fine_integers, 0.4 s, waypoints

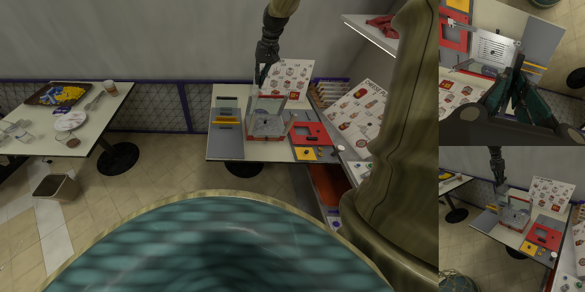R 791 -181 391, 8 1 -100, 1 100 1, 11. Base. Camera 123 0 767, 58 1 -81, 1 -100 0
79065,-18070,39146,211,30619,194,1052,0,0,0

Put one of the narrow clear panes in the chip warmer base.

78788,-18012,38323,102,30745,197,0,11,0,-3
